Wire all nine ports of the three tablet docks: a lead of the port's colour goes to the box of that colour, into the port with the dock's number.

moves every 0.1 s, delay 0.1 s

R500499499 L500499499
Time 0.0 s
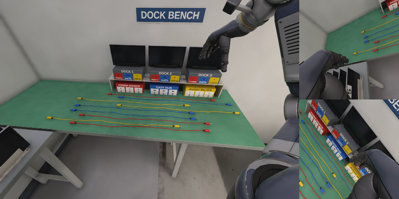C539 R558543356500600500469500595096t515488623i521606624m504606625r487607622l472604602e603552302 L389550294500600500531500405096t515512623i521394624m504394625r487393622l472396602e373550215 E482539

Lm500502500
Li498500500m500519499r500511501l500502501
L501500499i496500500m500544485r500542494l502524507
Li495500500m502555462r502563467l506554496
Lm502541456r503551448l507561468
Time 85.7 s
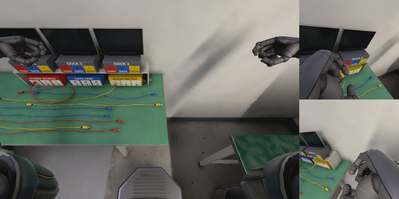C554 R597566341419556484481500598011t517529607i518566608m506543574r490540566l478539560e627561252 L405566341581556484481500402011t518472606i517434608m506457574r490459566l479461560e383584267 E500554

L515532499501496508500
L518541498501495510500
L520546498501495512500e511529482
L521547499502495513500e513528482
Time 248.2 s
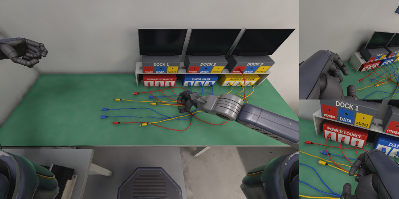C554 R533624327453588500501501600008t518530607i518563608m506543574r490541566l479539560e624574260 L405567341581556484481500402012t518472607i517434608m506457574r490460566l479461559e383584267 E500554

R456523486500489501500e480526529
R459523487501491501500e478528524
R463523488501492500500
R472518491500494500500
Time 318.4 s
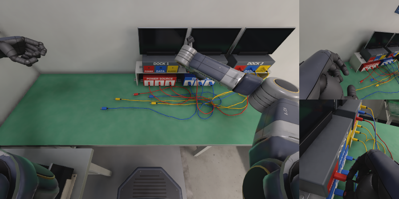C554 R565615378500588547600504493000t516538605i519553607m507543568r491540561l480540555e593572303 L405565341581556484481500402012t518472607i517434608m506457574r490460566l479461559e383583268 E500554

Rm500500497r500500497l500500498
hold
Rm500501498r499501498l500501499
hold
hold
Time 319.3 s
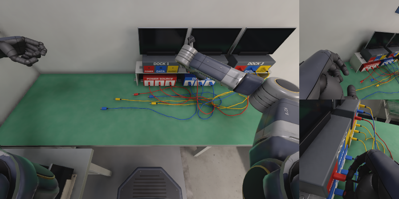C554 R565615378500588548600505492000t517538605i520553607m507545563r490541557l478541551e594571303 L405565342581556484481500402012t518472607i517434608m506457574r490460566l479461559e383583267 E500554

R499485477500497500500t499489503i495511500m499500506l500499504
R501481472500492500500t499491502i497509501m500500505r500500503
R503485471500487500500t500497499m500500504r500500502l500500502
R501491472500483499500i500501500m500500502r500500502e526494478
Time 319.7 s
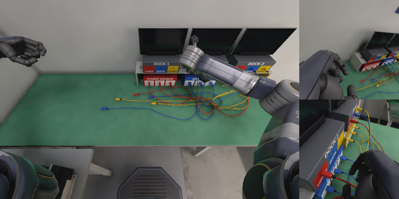C554 R565609367496588548600505500012t517528608i517566608m506544572r490540564l478539557e600570299 L405565341582556484481500402012t518472607i517434608m506457574r490460566l479461559e383584267 E500554

R494496475500481499500m500500501l500500502e523495479
R485499478500481500500i500499500e514499485
R473503482500481500500r500500501e505502494
R462506486500481500500l501500501e494502505
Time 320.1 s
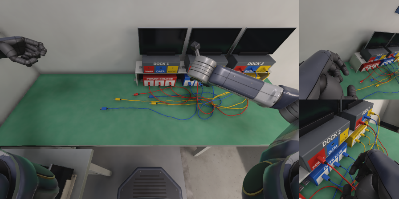C554 R559608357483587546596504528011t518528606i517566608m506544574r490540565l478539559e609569290 L405565341581556484481500402012t518472607i517434608m506457574r490460566l479461559e383583267 E500554

R453507490500481500500e487502513
R450508492500481500500e482503517
R448509493500481499500e480504519
R448509493501481500500e478504518
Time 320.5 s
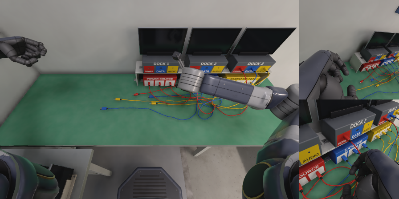C554 R541611353473588540586503551011t518528606i517566608m506544574r490540566l479539560e605570294 L405566341581556484481500402012t518472607i517434608m506457574r490460566l479461559e383583267 E500554

R449509493501482500500e476503518
R449509492500481500500e475503517
R448509492500481500500e475504516
R448509493501481500500e473504515
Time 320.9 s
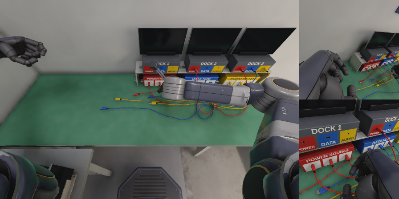C554 R517615350464588531568502574011t518528606i517565608m506544574r490540566l479539560e594571302 L405565341581556484481500402012t518472607i517434608m506457574r490460566l479461559e383583267 E500554

R449509493501481500500e471502514
R449509493500481500500e471501513
R448509493500481500500e472504511
R448509493501481500500e470504510
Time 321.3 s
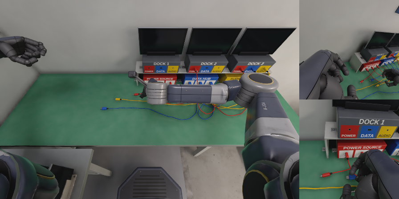C554 R491620346456588518541501591011t518528606i517565608m506544574r490540566l479539560e582572309 L405565341581556484481500402012t518472607i517434608m506457574r490460566l479461559e383583267 E500554

R449511493501483500500e468503509
R450514493500484500500e467505507
R451518493500485501500e465509504
R453522494500488501500e464510502
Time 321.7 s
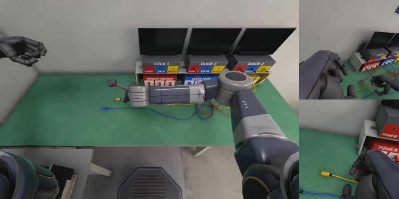C554 R468626343454588507516501599011t518528606i517565608m506544574r490540566l479539560e568574313 L405566341581556484481500402012t518472607i517434608m506457574r490460566l479461559e383583267 E500554

R457525495501490500500e464510500
R462525496501492500500e466511498
R471520496500495500500e473510497
R481514497500497501500e482507497
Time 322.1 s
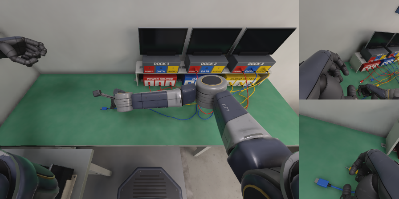C554 R449637341454589500501500600011t518528606i517565608m506544574r490540566l479539560e552578313 L405566341581556484481500402012t518472607i517434608m506457574r490460566l479461559e383583267 E500554

R492506499
hold
R501499499
hold
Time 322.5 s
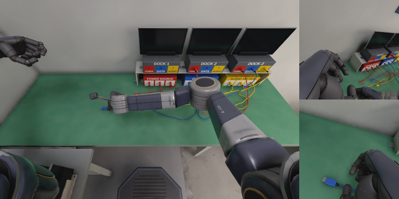C554 R446639341453588499499500600011t518528606i517565608m506544574r490540566l479539560e547580312 L405565341581556484481500402012t518472607i517434608m506457574r490460566l479461559e383583267 E500554

R500501499
R494507500
R488514499
R484519499
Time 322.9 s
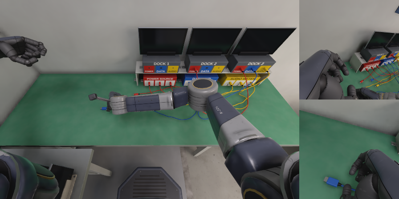C554 R444641341453588499499500600011t518528606i517565608m506544574r490540566l479539560e546581312 L405565341582556484481500402012t518472607i517434608m506457574r490460566l479461559e383583267 E500554

R482522499
R487518499e481506494
R494513499
R499505500501500500500
